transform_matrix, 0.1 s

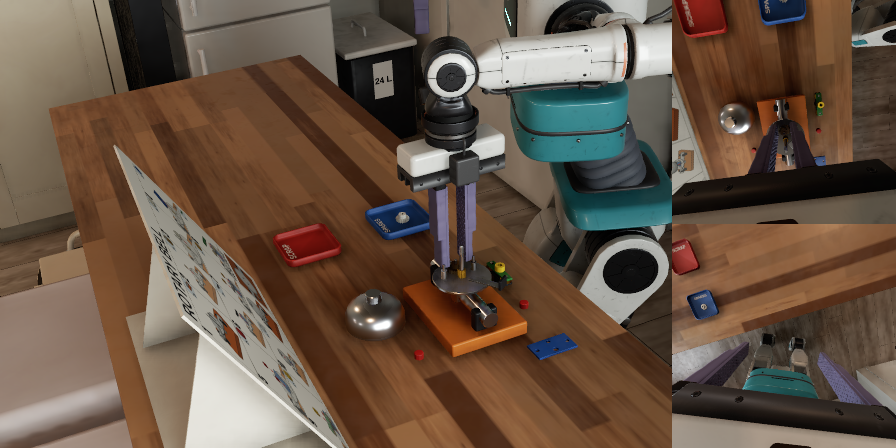R 304 20 1166, 0 0 -100, 0 -100 0, 128. L 277 561 1003, 0 0 -100, -90 -43 0, 23. Base. Camera 310 1528 1616, 11 -86 -50, -99 -7 -9
right matrix: 1.000 0.000 0.000 0.304 0.000 -1.000 0.000 0.020 0.000 0.000 -1.000 1.166; gripper: 0.128
left matrix: 0.428 -0.904 0.001 0.277 -0.904 -0.428 0.004 0.561 -0.003 -0.003 -1.000 1.003; gripper: 0.023
base: 0.000 0.000 0.000

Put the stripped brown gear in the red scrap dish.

left matrix: 0.428 -0.904 0.002 0.277 -0.904 -0.428 0.004 0.561 -0.003 -0.004 -1.000 0.998
